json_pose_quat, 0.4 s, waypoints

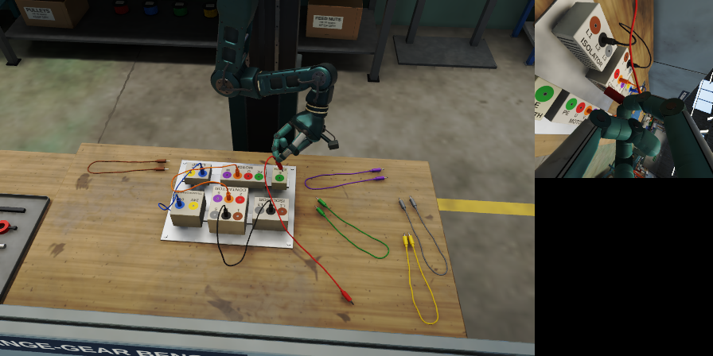R 251 91 1012, 65 -58 -49, 10 -58 81, 13, tips 0 29 105, 7 4 148, -6 4 148. Base. Camera 1019 159 1866, -63 -8 -77, -13 99 0
{"arm": {"position": [0.251, 0.091, 1.012], "rotation": [0.413, 0.841, 0.197, 0.287], "gripper": 0.013, "thumb": [0.000, 0.029, 0.105], "index": [0.007, 0.004, 0.148], "middle": [-0.006, 0.004, 0.148]}, "base": [0.000, 0.000, 0.000]}

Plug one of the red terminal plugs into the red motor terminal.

{"arm": {"position": [0.221, 0.017, 0.952], "rotation": [0.556, 0.784, 0.218, 0.171], "gripper": 0.000, "index": [-0.001, -0.001, 0.142], "middle": [0.001, -0.001, 0.143]}}
